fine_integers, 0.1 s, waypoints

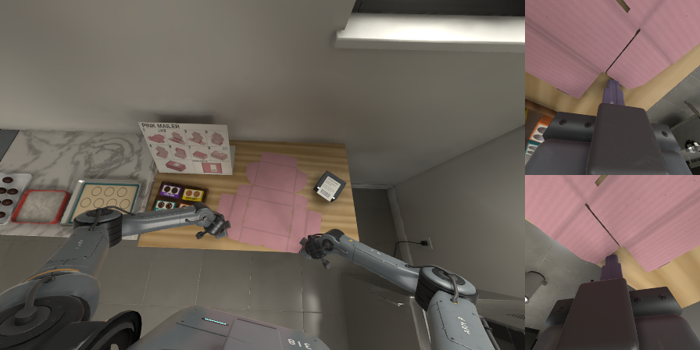R 255 -198 13, 0 -2 -100, 88 -47 1, 0. L 256 220 13, 0 2 -100, -88 -47 -1, 0. Base. Head 12 69. Camera 215 11 974, 36 7 -93, 21 -98 0
25504,-19810,1280,26780,16017,-137,0,25576,22011,1253,-26757,16127,107,0,0,0,0,2085,11987

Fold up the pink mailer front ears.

25193,-18343,4780,26924,16146,130,0,25294,20929,4753,-26887,16194,-162,31,-17,16,-2,2106,11987
